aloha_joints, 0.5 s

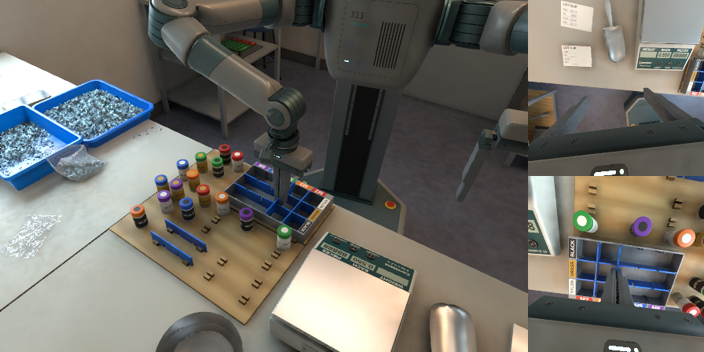R joints 99 29 -111 109 -88 72 92, 558 -115 46, 0 0 -100, -24 -97 0, 2. L joints 106 49 -93 98 -78 97 -130, 608 310 237, 0 0 -100, 0 -100 0, 128. Torso joints 597. Base. Camera 1166 76 689, -69 -27 -67, -36 93 0
[1.854, 0.858, -1.625, 1.713, -1.365, 1.701, -2.277, 1.00, 1.722, 0.512, -1.936, 1.904, -1.542, 1.252, 1.607, 0.02, 0.597, 0.000, 0.000, 0.000]

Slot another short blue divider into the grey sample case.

[1.855, 0.858, -1.625, 1.714, -1.365, 1.701, -2.277, 1.00, 1.704, 0.509, -1.943, 1.900, -1.561, 1.241, 1.610, 0.00, 0.597, 0.000, 0.000, 0.000]
